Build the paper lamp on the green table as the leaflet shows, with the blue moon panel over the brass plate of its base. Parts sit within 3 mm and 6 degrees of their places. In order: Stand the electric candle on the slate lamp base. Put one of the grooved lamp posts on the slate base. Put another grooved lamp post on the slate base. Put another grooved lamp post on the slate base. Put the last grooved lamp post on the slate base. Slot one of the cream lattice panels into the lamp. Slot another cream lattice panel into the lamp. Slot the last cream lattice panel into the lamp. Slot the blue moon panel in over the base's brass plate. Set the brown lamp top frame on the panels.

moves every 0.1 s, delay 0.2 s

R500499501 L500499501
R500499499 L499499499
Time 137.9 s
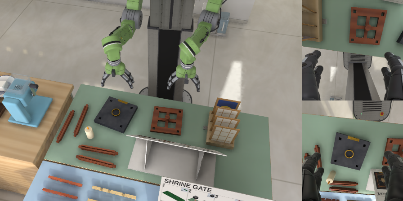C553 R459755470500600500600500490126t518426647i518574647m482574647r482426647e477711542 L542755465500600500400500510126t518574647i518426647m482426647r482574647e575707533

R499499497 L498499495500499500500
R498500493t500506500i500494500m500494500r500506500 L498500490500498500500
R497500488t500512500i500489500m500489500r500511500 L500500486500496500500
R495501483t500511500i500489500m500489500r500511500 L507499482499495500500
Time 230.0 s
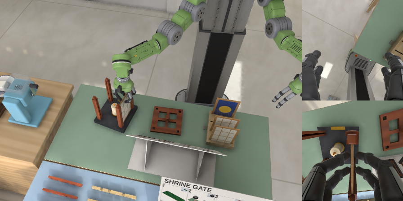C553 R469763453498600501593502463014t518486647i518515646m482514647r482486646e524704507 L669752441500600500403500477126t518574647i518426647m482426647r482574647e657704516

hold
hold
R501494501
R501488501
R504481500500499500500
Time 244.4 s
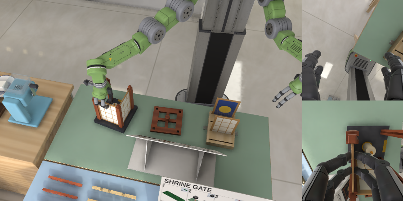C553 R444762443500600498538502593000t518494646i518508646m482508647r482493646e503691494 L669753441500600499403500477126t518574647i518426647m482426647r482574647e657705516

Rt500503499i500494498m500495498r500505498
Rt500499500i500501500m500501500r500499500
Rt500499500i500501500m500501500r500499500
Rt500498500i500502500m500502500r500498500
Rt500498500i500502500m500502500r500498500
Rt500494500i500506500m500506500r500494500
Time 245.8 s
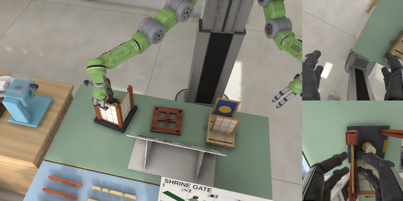C553 R444763443500600498538501593016t518484647i518516646m482516647r482485647e503691494 L669752441500600500403500477126t518574647i518426647m482426647r482574647e657705516

R506474501
R515471499
R526474498501499500500
R539482496501498500500
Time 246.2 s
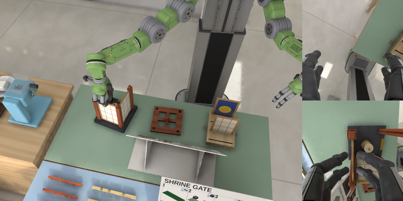C553 R446753443500600498538502593016t518484647i518516646m482516647r482484647e504690494 L669752441500600500403500477126t518574647i518426647m482426647r482574647e657705516

R549490495
R558497494501498499500
R562502493501498499500
R563504493501498499500
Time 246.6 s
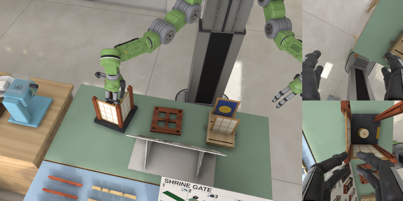C553 R463747441499600498536502593016t518484647i518516646m482516647r482484647e515694497 L669753441500600500403500477126t518574647i518426647m482426647r482574647e657705516

R564504494501498499500
R564505494501498499500
R564505493501498499500
R563504493501498499500
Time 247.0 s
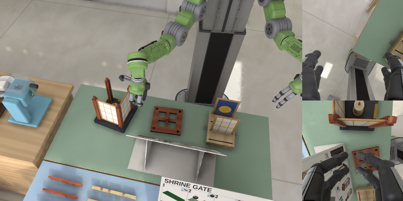C553 R494749437499600499533502594016t518484647i518516646m482516647r482484647e534703502 L669753441500600500403500477126t518574647i518426647m482426647r482574647e657705516

R563504493500498499500
R564505493500498499500
R563504493501498499500
R562504494501498499500
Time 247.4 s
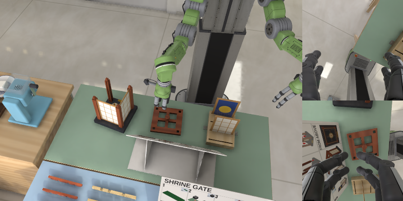C553 R518750434499600499530501595016t518484647i518516646m482516647r482484647e543706505 L669753441500600500403500477126t518574647i518426647m482426647r482574647e657705516

R562504494500498499500
R562504494500497499500
R562504493
R562504493500498499500
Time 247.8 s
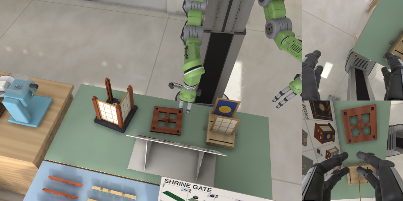C553 R549752431499600500527500596016t518484647i518516646m482516647r482484647e554709506 L669753441500600500403500477126t518574647i518426647m482426647r482574647e657705516

R562504493500498499500
R559505494500498499500
R555506495500498499500
R544506496
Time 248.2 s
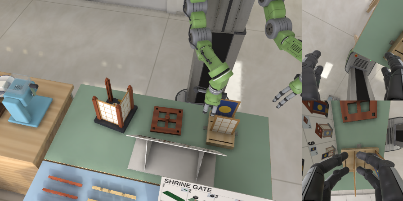C553 R572754428499600500524500597016t518484647i518516646m482516647r482484647e561709503 L669753441500600500403500477126t518574647i518426647m482426647r482574647e657705516

R533505497500499499500
R520505499
R510504500499499499500
hold
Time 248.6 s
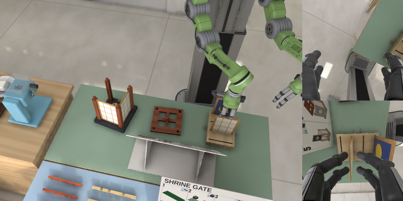C553 R590757426499600501522499597016t518484647i518516646m482516647r482484647e568709498 L669753441500600500403500477126t518574647i518426647m482426647r482574647e657705516

hold
hold
hold
hold
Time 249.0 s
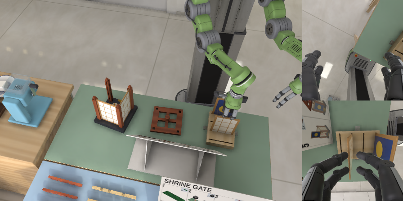C553 R592758426500600500522500598016t518484647i518516646m482516647r482484647e569710498 L669753441500600500403500477126t518574647i518426647m482426647r482574647e657705516

R498500500
R497500501
R498500501
hold
hold
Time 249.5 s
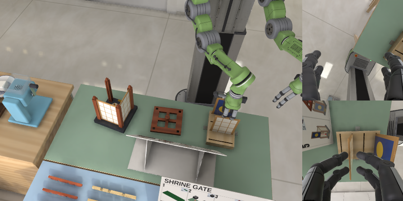C553 R592758426500600500522500598016t518484647i518516646m482516647r482484647e569710498 L669753441500600500403500477126t518574647i518426647m482426647r482574647e657705516

R499500500
R499502499
R498506498
R498510498
R499514499
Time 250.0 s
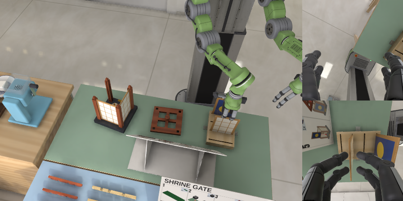C553 R591759425500600500522500598016t518484647i518516646m482516647r482484647e569710497 L669753441500600500403500477126t518574647i518426647m482426647r482574647e657705516

R499515500t500503500i500498500m500496500r500503500
R499512501t500506500i500496500m500494500r500505500
R499507501i500496500r500505500
R499503501t500506500i500496501m500494500r500505500
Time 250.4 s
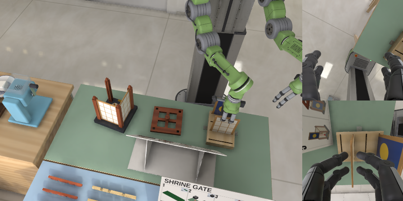C553 R591764424500600501522499598015t518484647i518516646m482515647r482485647e569712497 L669753441500600500403500477126t518574647i518426647m482426647r482574647e657705516

Rt500506500i500495500m500494500r500505500
Rt500506500i500495500m500494500r500505500
Rt500500499i500494500m500498499r500505500
Rt500504498i500496498m500494497r500504498
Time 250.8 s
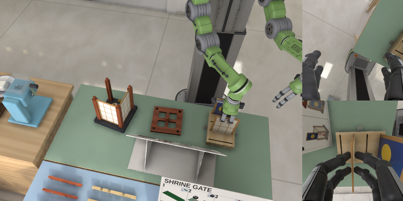C553 R591766424500600500522500598004t518491647i518511647m482509648r482491647e569713497 L669753441500600500403500477126t518574647i518426647m482426647r482574647e657705516

Rt500509495i500489494m500486493r500511494
Rt500515493i500483491m500479490r500518490
Rt500516492i500481490m500477488r500520489
R500498501t500515493m500478489
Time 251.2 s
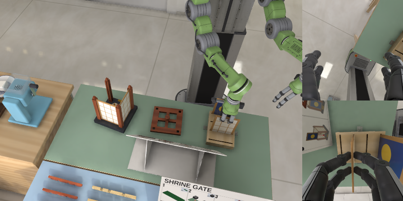C553 R591767424500600500522500598000t518493646i518508646m482508647r482493646e569713498 L669753441500600500403500477126t518574647i518426647m482426647r482574647e657705516

R500494501r500519490
R500489501
R499482501t500514493
R499476501
R499479501
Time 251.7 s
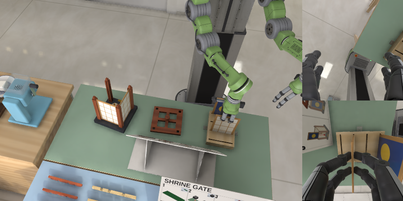C553 R591764424500600500522500598000t518494646i518508646m482507647r482493646e569712497 L669753441500600500403500477126t518574647i518426647m482426647r482574647e657705516

R500486501
R500494501
hold
R499499501
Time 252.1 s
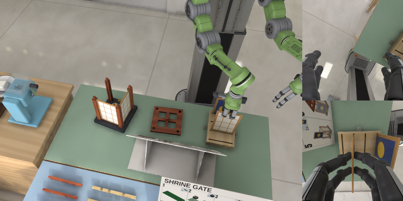C553 R591756424500600500522500598000t518494646i518508646m482507647r482493646e569709497 L669753441500600500403500477126t518574647i518426647m482426647r482574647e657705516

hold
hold
R495498502
R489495502
R480490503
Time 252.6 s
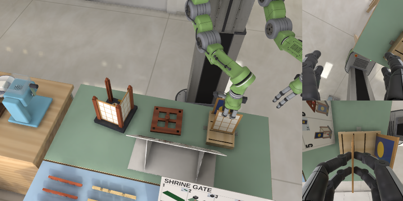C553 R591756424500600500522500598000t518494646i518508646m482507647r482493646e569709496 L669753441500600500403500477126t518574647i518426647m482426647r482574647e657705516

R471486503500501500500
R459482504500505500500
R451478505500509500500
R447476505501514500500
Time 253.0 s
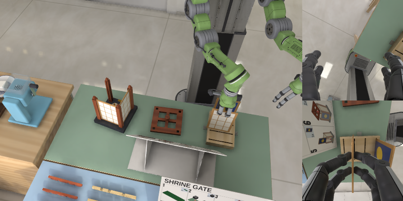C553 R581751425500600500523500597000t518494646i518508646m482507647r482493646e564707499 L669753441500600500403500477126t518574647i518426647m482426647r482574647e657705516

R445476505501519501500
R445476506501525501500
R445475508501530501500
R446474509501531501500
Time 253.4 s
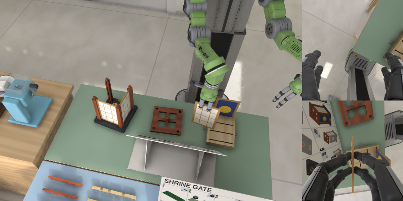C553 R557741427500600500546500589000t518494646i518508646m482507647r482493646e555702500 L669753441500600500403500477126t518574647i518426647m482426647r482574647e657705516

R446475510501531501500
R445475512500532501500
R445475513500532501500
R446475513501532501500
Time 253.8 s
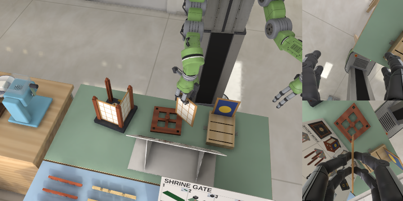C553 R534730430500600500581499558000t518494646i518508646m482507647r482493646e547694501 L669753441500600500403500477126t518574647i518426647m482426647r482574647e657705516

R447475512501532502500
R447475513500531502500
R447476514500530501500
R447479516500529501500
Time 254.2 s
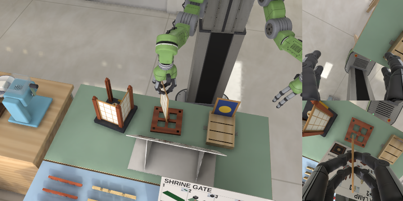C553 R512721435500600501598500519000t518494646i518508646m482507647r482493646e540686501 L669753441500600500403500477126t518574647i518426647m482426647r482574647e657705516

R447482519500525501500
R447486522500520501500
R447490525500514501500e475487503 Le500501499
R448493527500508501500e475490504
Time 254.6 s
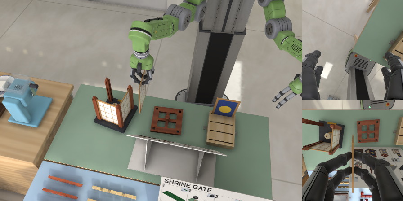C553 R489712441500600501597501477000t518494646i518508646m482507647r482493646e530677500 L669753441500600500403500477126t518574647i518426647m482426647r482574647e657705516

R448494528500504502500e472494505
R448495529e471495505
R449496528e470494505
R454500525e472496504 Le500497499
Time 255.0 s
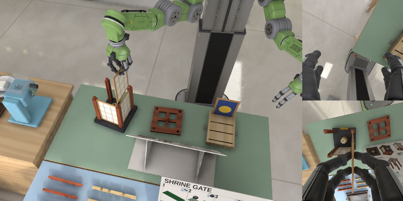C553 R465709452500600502592501462000t518494646i518508646m482507647r482493646e518672502 L669753441500600499403500477126t518574647i518426647m482426647r482574647e657705516

R461503522e475499504
R470505517e481501504
R480506512499499501500
R490506506
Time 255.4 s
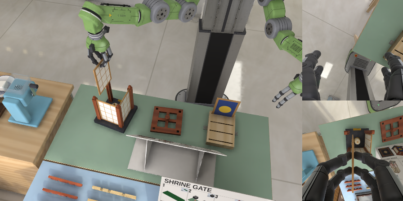C553 R442709464499600502592501462000t518494646i518508646m482507647r482493646e503669504 L669753441500600500403500477126t518574647i518426647m482426647r482574647e657705516

R497505503
R501503501
hold
hold
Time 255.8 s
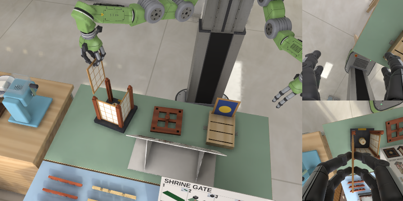C553 R438712466499600501593501462000t518494646i518508646m482507647r482493646e501671505 L669752441500600500403500477126t518574647i518426647m482426647r482574647e657705516

hold
hold
hold
R503498501
R504498501
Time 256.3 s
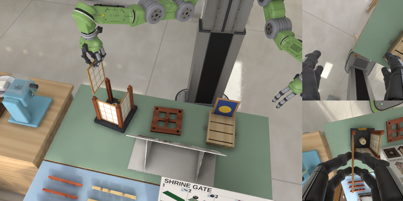C553 R438712466499600501593501462000t518494646i518508646m482507647r482493646e502671505 L669752441500600500403500477126t518574647i518426647m482426647r482574647e657705516

hold
hold
hold
hold
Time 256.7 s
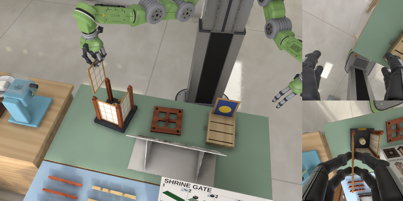C553 R439712466499600501593502462000t518494646i518508646m482507647r482493646e502671505 L669752441500600500403500477126t518574647i518426647m482426647r482574647e657705516

R502500500
R503503499
R503505499
R502507500
R502508501
R502509501
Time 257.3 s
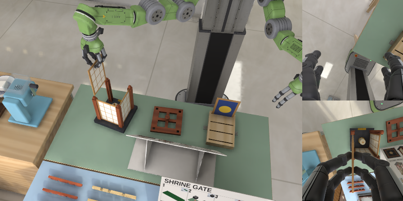C553 R439714465499600501593502462000t518494646i518508646m482507647r482493646e502672505 L669752441500600500403500477126t518574647i518426647m482426647r482574647e657705516

R501509501
R501507501
R501504502
hold
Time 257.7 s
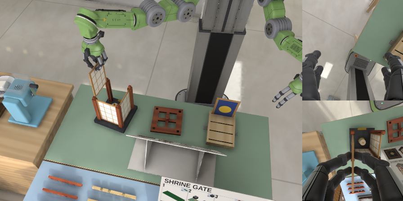C553 R439718465499600501593501462000t518494646i518508646m482507647r482493646e503676505 L669752441500600500403500477126t518574647i518426647m482426647r482574647e657705516

R502500501
hold
hold
R501503501
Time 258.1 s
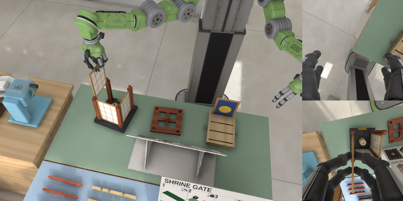C553 R439720465499600501593501462000t518494646i518508646m482507647r482493646e503677505 L669752441500600500403500477126t518574647i518426647m482426647r482574647e657705516

R501510501
R501520502
R500529502
R500536502499500500500
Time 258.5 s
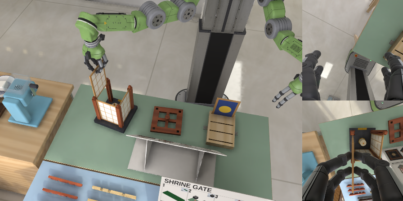C553 R439723465499600501593501462000t518494646i518508646m482507647r482493646e503678505 L669752441500600500403500477126t518574647i518426647m482426647r482574647e657705516

R501539502
R501541502499499500500
R501541501
R501540501
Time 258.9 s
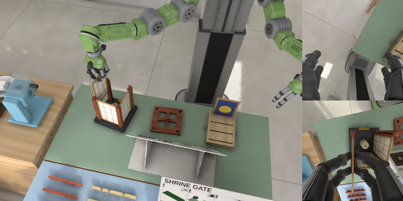C553 R439742465500600500593500463000t518494646i518508646m482507647r482493646e504690506 L669752441500600500403500477126t518574647i518426647m482426647r482574647e657705516

R502538501t500513494i500480490r500520490
R502530501
R502522501
R501513501
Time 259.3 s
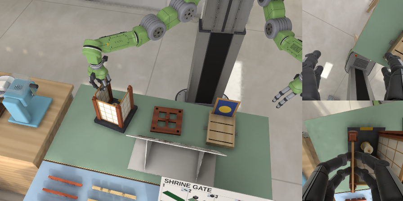C553 R439757466500600500593500463000t518494646i518508646m482507647r482493646e504696506 L669752441500600500403500477126t518574647i518426647m482426647r482574647e657705516

R501506501
hold
hold
hold
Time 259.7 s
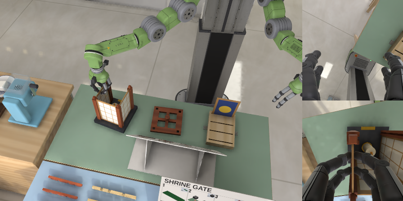C553 R439762465499600500593501463000t518494646i518508646m482507647r482493646e504699507 L669752441500600500403500477126t518574647i518426647m482426647r482574647e657705516

Rt500510496i500485493m500484493r500515493
Rt500503499i500495498m500494498r500505498
Rt500499500i500501500m500501500r500499500
Rt500499500i500501500m500501500r500499500
Rt500498500i500502500m500502500r500498500
Rt500498500i500502500m500502500r500498500
Rt500494499i500506499m500506499r500495499
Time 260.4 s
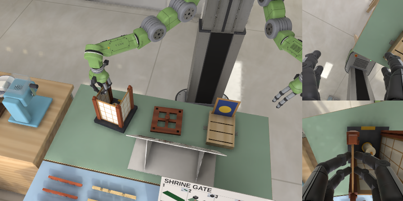C553 R439762465499600500593501463002t518492647i518510647m482509647r482491647e504699507 L669753441500600500403500477126t518574647i518426647m482426647r482574647e657705516

Rt500493499i500506500m500507499r500494500
Ri500504500m500505499
Rt500497500m500503500
hold
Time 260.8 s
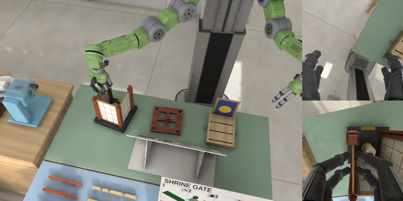C553 R439763465499600500593501463012t518487646i518514646m482513647r482487646e505699507 L669752441500600500403500477126t518574647i518426647m482426647r482574647e657705516

hold
R501495501500499500500
R501488501500497500500
R502479501500494500500
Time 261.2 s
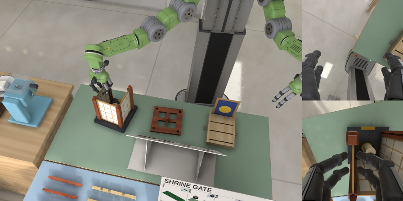C553 R439763466499600500593500463016t518484646i518516646m482516647r482484647e505699507 L669752441500600500403500477126t518574647i518426647m482426647r482574647e657705516

R504472501500491500500
R513469500500487500500
R522470499500485500500
R534478497501484499500
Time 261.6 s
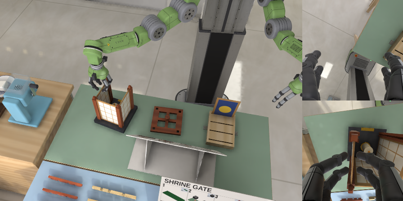C553 R440753466499600500597501474016t518484646i518516646m482516647r482484647e506696507 L669752441500600500403500477126t518574647i518426647m482426647r482574647e657705516

R545488497501483499500
R555496496501483499500
R561502495501483499500
R563504495501483499500
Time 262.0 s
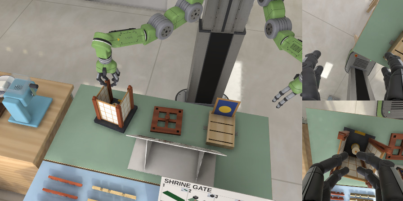C553 R453745464499600500600501495016t518484646i518516646m482516647r482484647e515697509 L669752441500600500403500477126t518574647i518426647m482426647r482574647e657705516

R564505496500483499500
R564505496500483499500
R563505495501483498500e533501516 Le500501499
R563505495501483498500
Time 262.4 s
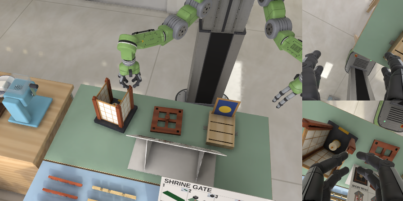C553 R483747462498600499597502524016t518484646i518516646m482516647r482484647e537704518 L669753441500600500403500477126t518574647i518426647m482426647r482574647e657705516

R563505495501483499500
R563506496500483499500
R563505496500483498500
R563505496500483498500
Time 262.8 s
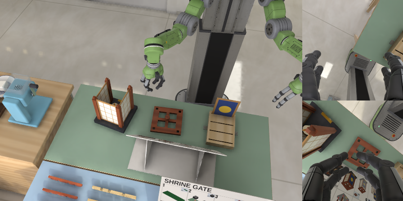C553 R507748460498600500589501545016t518484646i518516646m482516647r482484647e547704523 L669753441500600500403500477126t518574647i518426647m482426647r482574647e657705516

R562505495500483499500
R562505495500483499500
R563505495500483499500
R563506496501483498500
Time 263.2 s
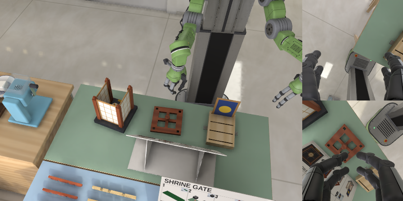C553 R537751457498600500573501568016t518484646i518516646m482516647r482484647e555707530 L669753441500600500403500477126t518574647i518426647m482426647r482574647e657705516

R563505496500483498500
R563505496500483499500
R563505496500482499500
R560506496500483498500
